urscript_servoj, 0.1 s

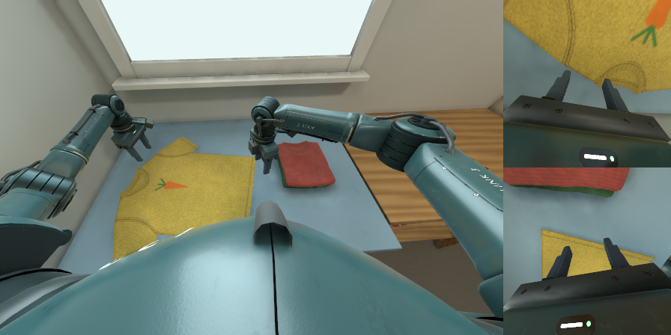R joints 77 10 -91 76 -102 84 -51, 484 3 105, 0 0 -100, -88 -47 0, 60. L joints 46 43 -28 56 49 -94 -97, 528 480 73, 0 0 -100, -100 2 0, 60. Torso joints 444. Base. Head 5 52. Camera 104 7 565, 61 5 -79, 9 -100 0
servoj([1.3420, 0.1766, -1.5877, 1.3346, -1.7723, 1.4635, -0.8928]) # right
rq_move(117) # right
servoj([0.8101, 0.7579, -0.4872, 0.9853, 0.8598, -1.6399, -1.6890]) # left
rq_move(116) # left
set_torso([0.444])
set_base([0.000, 0.000, 0.0000])
set_head([0.0884, 0.9066])

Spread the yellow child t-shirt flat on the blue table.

servoj([1.3093, 0.1065, -1.5892, 1.2115, -1.7913, 1.4326, -0.7879]) # right
rq_move(122) # right
servoj([0.8111, 0.7479, -0.4914, 0.9484, 0.8539, -1.6135, -1.7082]) # left
rq_move(122) # left
